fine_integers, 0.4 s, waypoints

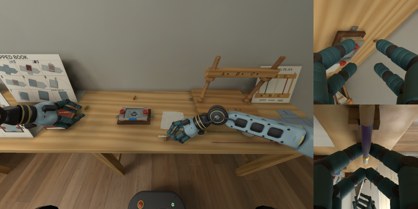R 380 -73 867, 0 71 -71, -100 -1 0, 4, tips 19 -9 131, 19 10 131, -19 5 130, -19 -6 130. L 421 349 980, 61 -35 -71, 77 47 42, 25, tips 18 20 131, 19 -21 131, -19 -20 131, -19 20 131. Base. Head 0 46. Camera 133 1 1335, 69 0 -72, 0 -100 0
38042,-7329,86682,-17644,17552,7336,352,1864,-934,13107,1857,1038,13124,-1857,541,13000,-1857,-558,13002,42124,34870,97979,13084,19679,583,2477,1841,2038,13133,1857,-2059,13102,-1857,-2038,13143,-1857,1982,13130,0,0,0,9,8013

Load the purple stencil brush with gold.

38179,-8772,94193,-20331,16670,7000,0,1864,264,12604,1857,-679,12334,-1857,-829,12255,-1857,812,12258,42104,34795,98015,13085,19677,589,2497,1837,2032,13136,1857,-2060,13167,-1857,-2029,13148,-1857,2007,13135,0,-12,1,-1,8013
